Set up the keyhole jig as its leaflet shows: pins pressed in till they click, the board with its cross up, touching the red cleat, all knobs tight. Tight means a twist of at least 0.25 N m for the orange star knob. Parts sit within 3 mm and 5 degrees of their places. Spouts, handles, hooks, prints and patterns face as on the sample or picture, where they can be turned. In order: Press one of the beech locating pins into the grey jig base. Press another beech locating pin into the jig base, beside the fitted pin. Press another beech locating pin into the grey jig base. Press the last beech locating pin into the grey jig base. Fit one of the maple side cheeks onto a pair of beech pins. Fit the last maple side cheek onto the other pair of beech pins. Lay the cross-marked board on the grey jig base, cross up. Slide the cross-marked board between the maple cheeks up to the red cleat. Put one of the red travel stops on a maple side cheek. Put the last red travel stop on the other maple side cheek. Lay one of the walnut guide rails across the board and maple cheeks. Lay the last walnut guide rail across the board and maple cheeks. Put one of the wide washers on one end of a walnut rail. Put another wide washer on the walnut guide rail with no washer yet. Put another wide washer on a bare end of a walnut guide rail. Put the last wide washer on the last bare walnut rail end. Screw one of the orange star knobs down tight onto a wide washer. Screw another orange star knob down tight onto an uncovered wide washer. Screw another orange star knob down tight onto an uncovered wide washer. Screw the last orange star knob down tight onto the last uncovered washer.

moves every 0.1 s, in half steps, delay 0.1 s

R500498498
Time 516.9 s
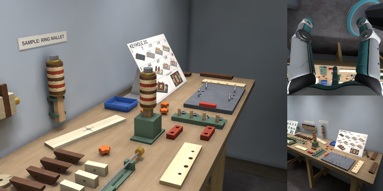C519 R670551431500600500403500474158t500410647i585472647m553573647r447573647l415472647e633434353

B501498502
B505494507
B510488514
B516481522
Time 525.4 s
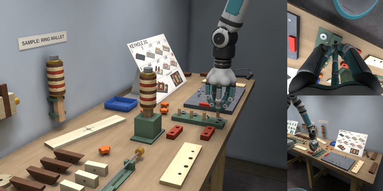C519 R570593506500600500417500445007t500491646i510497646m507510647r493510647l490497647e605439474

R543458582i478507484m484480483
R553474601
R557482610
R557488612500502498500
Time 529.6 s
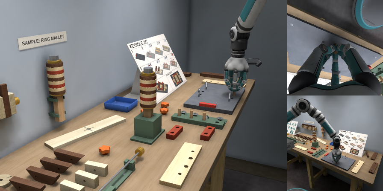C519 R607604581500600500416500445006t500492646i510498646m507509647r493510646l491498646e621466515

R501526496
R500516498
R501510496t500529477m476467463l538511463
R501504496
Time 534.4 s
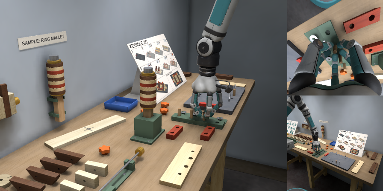C519 R558605510500600500403500525026t500479647i520494646m512517647r487517647l480494647e591450482

R504500501
R504500503
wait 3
Rt500504500i497501500m498497500r503497500l504501500
R502500498t500505500i496501500m497495500r504496500l505501500
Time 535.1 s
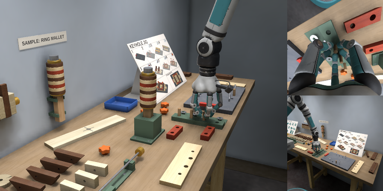C519 R558605510500600500403500525026t500479647i520494646m512517647r487517647l480494647e591450482

Rt500505500i495501500m497495500r504496500l506501500
Rt500505500i495501500m496495500r504495500l506502500
Rt500505500i495501500m496495500r503495500l506502500
Rt500505500i495502500m496495500r503495500l506502500
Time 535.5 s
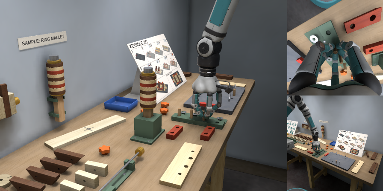C519 R558606510500600500403500525015t500485647i516495647m509512647r491512647l486495647e591451482

Rt500506500i495502500m496494499r504495499l506502499
Rt500500499i495502500m499499499r501498499l502501499
R502494500t500507495i491503494m493490493r507491493l511504493
R502486500t500514491i483506488m487483486r512483487l520506487
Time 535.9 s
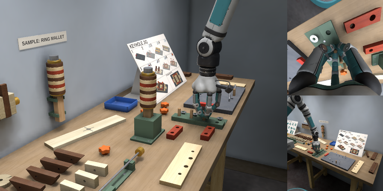C519 R558605510500600500403500525009t500487648i512496648m507510648r493510648l489496648e591450482

R502466500t500519488i477508482m484478481r516478481l526508481
R506448501t500517489r515479482
R516434513500502500500i478507484
R531434527l524508482
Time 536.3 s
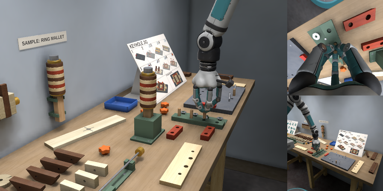C519 R558597510500600500403500525006t500489646i511496646m506509647r494509647l490497647e597444478

R554450548500506500500
R574472566500508500500
R588488581500508500500
R595496587500510498500
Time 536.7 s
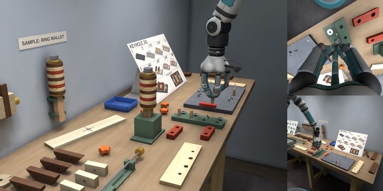C519 R571588522500600500404500529006t500489646i511496646m506509647r494509647l490497647e608440480

R597498587500510498500
R597500587500510498500
R588504589502510498500
R577510595502510498500
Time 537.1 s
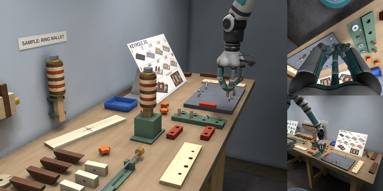C519 R591588541500600499407500536006t500489646i511496646m506509647r494509647l490497647e616443489

R555518603500510498500
R536526605500508500500
R520530592502508500500
R512530570502506498500
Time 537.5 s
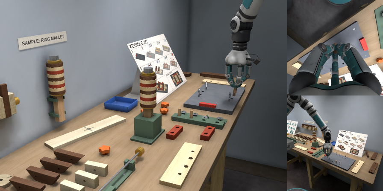C519 R601593563500600499409500543006t500489646i511496646m506509647r494509647l490497647e619452503

R504524542
R501520516502502500500
R502516502
R502512498
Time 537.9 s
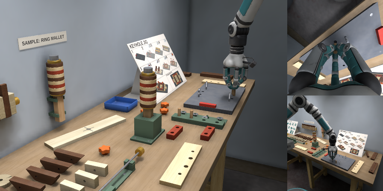C519 R602598571500600499411500545006t500489646i511496646m506509647r494509647l490497647e619458508

R500508498
R498504498
hold
hold
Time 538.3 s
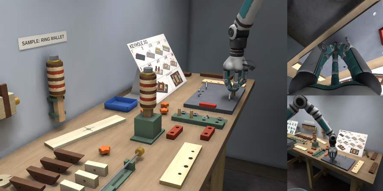C519 R602600571500600500411500545006t500489646i511496646m506509647r494509647l490497647e619458508

hold
R502498498
R502500498t500519488i474509479m482475477r516475478l528510478
R500504498t500527479i465512466m476467463r522467464l537513464
R500506498t500528478i464513464m476466461r523466462l538513462
R500512498
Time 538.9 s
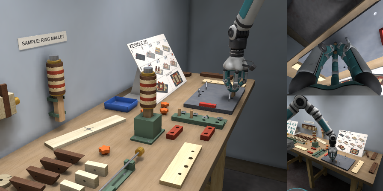C519 R602601571500600500411500545005t500490646i510496646m506509647r494508647l490497647e619459509

R502518498
R502522498
R502522498
R502524498
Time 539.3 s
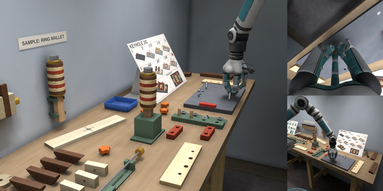C519 R602604571500600500411500545005t500490645i510497645m506509647r494509647l491497646e618461511

R503524496
R503514496t500528478i464512466m476466462r524467462l539513462
R503508496
R502502498
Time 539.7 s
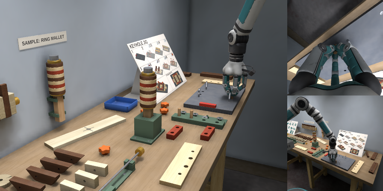C519 R602606571500600500411500545005t500490645i510497645m506509647r494509647l491497646e618462511

R502496498
hold
R502496498
hold
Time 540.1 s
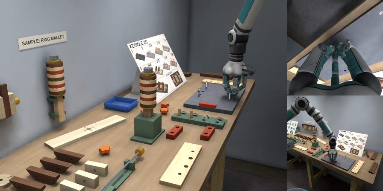C519 R602605571500600500411500545005t500490645i510496645m506509647r494509647l490497647e618462511

hold
Rt500515490i479507485m486480484r514480484l523507484
R502498498t500501500i500501500m500499500r500499500l501500500
Rt500499500i501500500m501500500r499500500l500499500
Rm500500499r500500499l500500499
Rt500500499m500500499r500500499l500500499
Rt500500499i500500499m500500499r500500499l500500499
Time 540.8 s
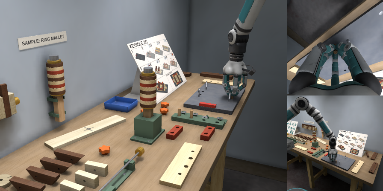C519 R602605571500600500411500545010t500488646i513496646m508511648r493511648l489496647e618462511

R500490498t500496499i504499499m502503499r497503499l496499499
R501478496t500491500i509497500m505507499r494507499l492497500
R497456493t500493501
R490442488i504498501m503504500r497504500l495498500
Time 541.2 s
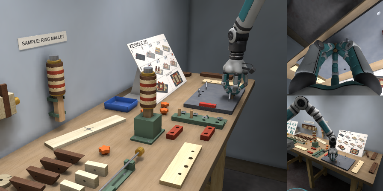C519 R602601571500600500411500545024t500481646i519494646m511516646r488516646l482494647e619459509

R473442470
R455454452t500499500
R434474434m500499500
R420492421
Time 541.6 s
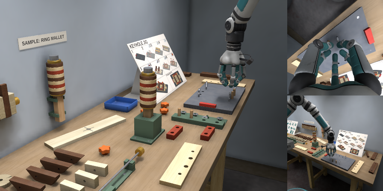C519 R593592561500600500411500545026t500479646i520493646m512517646r487517646l480493646e615451500

R414502411
R414506411
R414506411
R414504411
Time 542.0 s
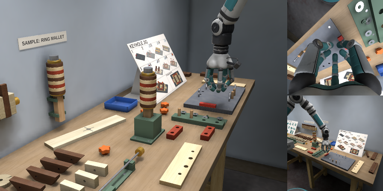C519 R574593543500600500411500545026t500479646i520493646m512517646r487517646l480493646e606448491

R414504411
R416506413
R421512419
R427520426
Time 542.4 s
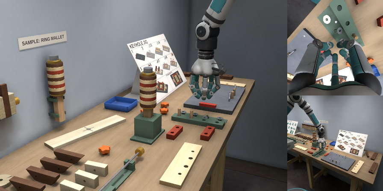C519 R555595524501600501411500545026t500479646i520493646m512517646r487517646l480493646e596448483

R446530446
R466538465
R485538483
R495532495
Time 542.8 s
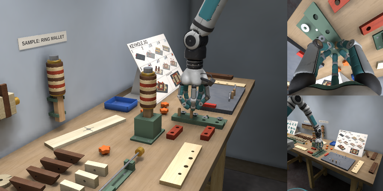C519 R547602515501600500411500545026t500479646i520493646m512517646r487517646l480493646e588452482

R502520500
R504510501
hold
hold
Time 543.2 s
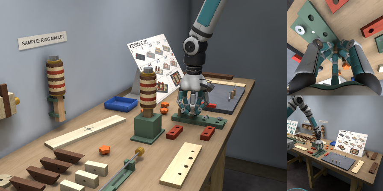C519 R547605515500600500411500545026t500479646i520493646m512517646r487517646l480493646e587454483

hold
R500500500t500503500i497501500m498498500r502498500l503501500
Rt500504500i496502500m497496500r503497500l504502500
R502500500t500504500i496502500r503497500l504502500
Rt500504500i496502500m497496500r503496500l505502500
Rt500504500i495501500m497496500r502496500l505501500
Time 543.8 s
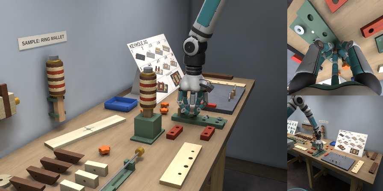C519 R546606516500600500411500545018t500483646i516495647m510513647r490514646l484495647e586455484

Rt500504500i495501500m497496500r502496500l505501500
Rt500504500i495501500m497496500r503496500l505502500
Rt500505500i495502500r503496500l505502500
R502494498t500499500i499500500m500500499r503496500l500500499
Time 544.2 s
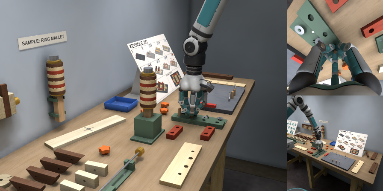C519 R546606516500600500411500545010t500487647i512496647m507510648r492511647l488496648e586455484

R502486498t500504498i493502496m495493496r504495496l507502496
R502466500t500511493i484505489m490485489r509487489l516505489
R504448503t500517489i477508483m485480483r513482483l524508483
R507436516500502500500t500517489i477508483m485480483r514481484l524508483
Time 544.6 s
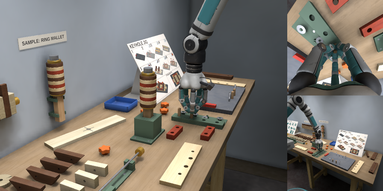C519 R547601516500600500411500545007t500488646i511496647m507509647r493509646l489496647e590451481

R514432533500504500500
R522444562500508500500r513482485
R531462588498514500500
R537478608498516498500
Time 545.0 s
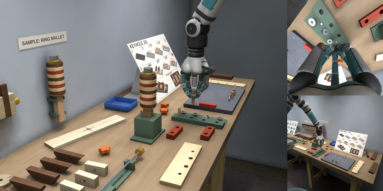C519 R550588525500600500413500549006t500489646i510496646m506509646r493509646l490497646e597447482

R542486617500516498500
R543488619502518500500
R541488619502518500500
R542490617500518500500
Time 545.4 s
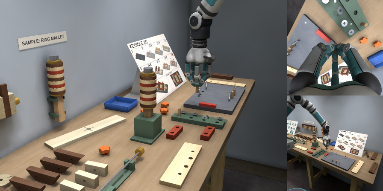C519 R558585550500600500420500560006t500489646i510496646m506509646r493509646l490497646e601452493

R542494617500518500500
R540502616502516500500
R538514612502516498500
R538530606502516498500
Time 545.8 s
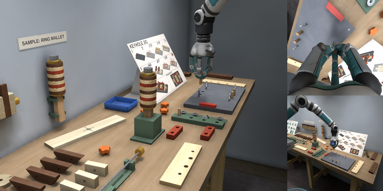C519 R566585576500600499428501569006t500489646i510496646m506509646r493509646l490497646e604462506

R535542597502514500500
R529544579502512500500
R521540557502510500500
R510530531
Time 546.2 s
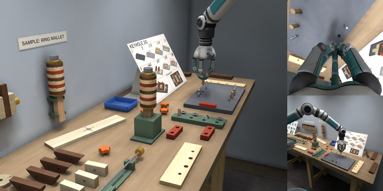C519 R573594595500600499435501576006t500489646i510496646m506509646r493509646l490497646e606477517

R504520511
R500514500
R500512498
R501508496
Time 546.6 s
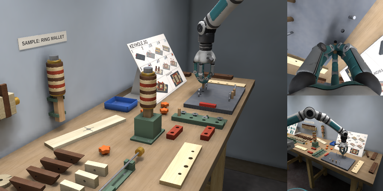C519 R574599598500600500436500577006t500489646i510496646m506509646r493509646l490497646e606481519

R501504496
hold
hold
R500498498
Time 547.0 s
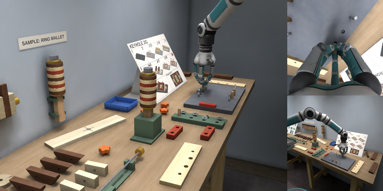C519 R574600598500600500436500577006t500489646i510496646m506509646r493509646l490497646e606481519

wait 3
R501496496
hold
hold
R501498496
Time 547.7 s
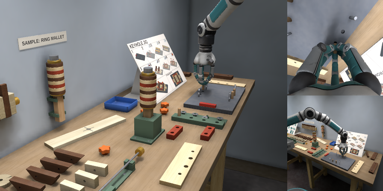C519 R574600598500600500436500577006t500489646i510496646m506509646r493509646l490497646e606481519

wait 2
R500502498t500523483i468510472m480473473r519474474l533510472
R500508498t500528478i463512464m477469465r522470466l538512464
R500514498m477468464
R500516498i463512464
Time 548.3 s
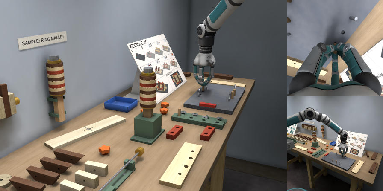C519 R574602598500600500436500577005t500490645i510497646m506509646r494508645l490497646e605482519

R500518498r522470466
R500520498
R501524496
R501524496
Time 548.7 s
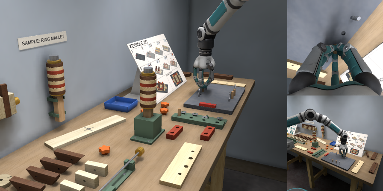C519 R574605598500600500436500577005t500490645i510497646m506508646r494508645l490497646e605485520

R501514496
R503508496
R503500496
R501494496
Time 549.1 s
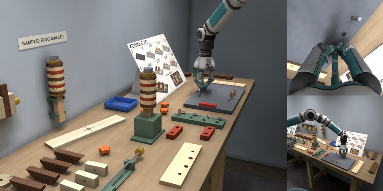C519 R574605598500600500436500577005t500490645i510497646m506508646r494508645l490497646e605485520

hold
hold
R502496498t500515491i479507485m486481485r513482485l522507485
R502498498t500499500i499500500m500499500r500499500l501500500
Ri501500500m500501500r500501500l499500500
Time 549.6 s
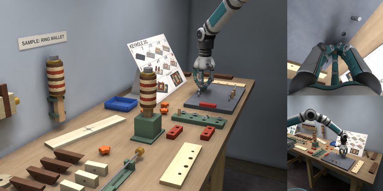C519 R574605598500600500436500577006t500489646i510496646m507509646r494509646l490496646e605485520

Rr500500499
Rt500500499i500500499m500500499r500500499l500500499
R500498498m500500499r500500499l500500499
R500488498t500496499i504498499m502503499r497503499l496498499
R499476496t500491500i508497499m505507499r495507500l491497499
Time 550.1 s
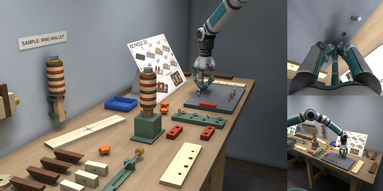C519 R574605598500600500436500577012t500486645i513496646m508511646r492511645l487496646e605484520

R495460485t500492501i508498500l492497500
R488452471t500496501i505499501m503504501r497504501l495499501
R474454446r499501501
R461468421i500500501
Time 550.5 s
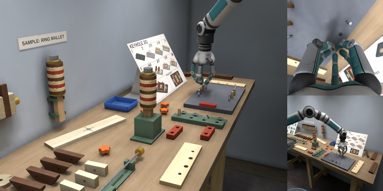C519 R571596592500600500436500577027t500479646i520494646m513517646r487517646l480493646e604475515

R451482398
R447494387
R444498385
R444498385
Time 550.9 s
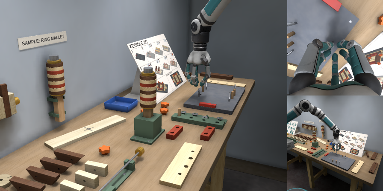C519 R559594569500600500436500577026t500479646i520494647m513517647r487517647l480494647e599464504

R444498385
R444500385
R444500385
R445500387
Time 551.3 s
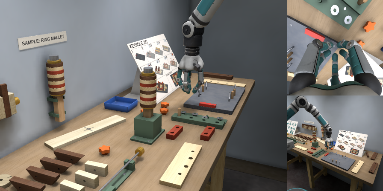C519 R547595545500600500436500577026t500479646i520494647m513517647r488517647l480494647e592457493

R449504392
R453510401
R465524423
R475534450
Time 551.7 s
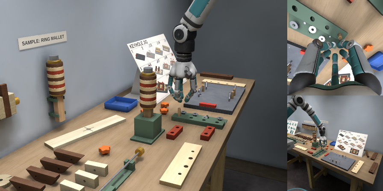C519 R537596525500600501436500577026t500479646i520494647m513517647r488517647l480494646e588455485

R489538475
R498534491
R502522500
R504510501
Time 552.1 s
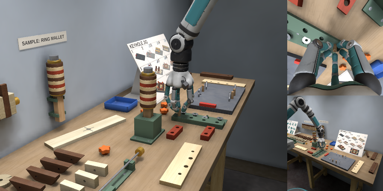C519 R535604521500600500436500577026t500479646i520494647m513517647r488517647l480494646e583458484

hold
hold
R502500500
hold
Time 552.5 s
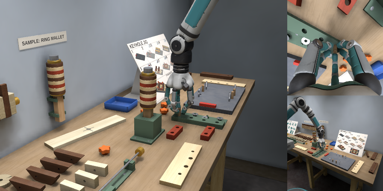C519 R535605521500600500436500577026t500479646i520494647m513517647r488517647l480494646e582459485

hold
hold
R502498500
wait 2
R504500501t500503500i496501500m498497500r502497500l503501500
Rt500504500i495502500m497496500r503496500l505501500
R502500500t500504500i495502500m497496500r503496500
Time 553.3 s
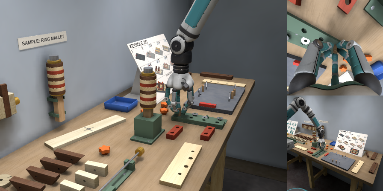C519 R535605521500600500436500577023t500480646i518494647m512516647r488516647l481494647e582459485

Rt500504501i494502500m497496500r503496500l505502500
Rt500504501i494502500m497496500r503496500l505502500
Rt500505500i494502500m497495500r503496500l505502500
Rt500506500i494502500m496495500r504496500l505502500
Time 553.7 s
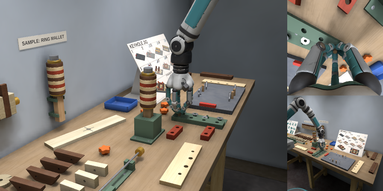C519 R535606521500600500436500577013t500485647i512496648m508511647r492511647l487496647e582460485

Rt500506499i498500498m496495499r501500499
R502494500t500504498i493502496m496495497r504495497l505502497
R502486500t500509494i484505490m491487490r510487491l515504491
R502466500t500515490i476508484m486480483r515480484l522506484
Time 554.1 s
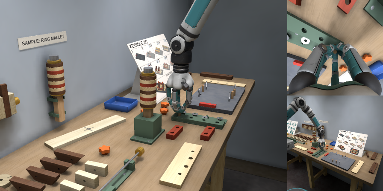C519 R535604521500600500436500577008t500489647i510496647m507509648r493510647l489497647e583459485

R504446503t500517489i474509482m485479482r516479482l525508482
R507434518500502500500i475509482r515479482l524508482
R513434537500504500500
R521450568500506500500
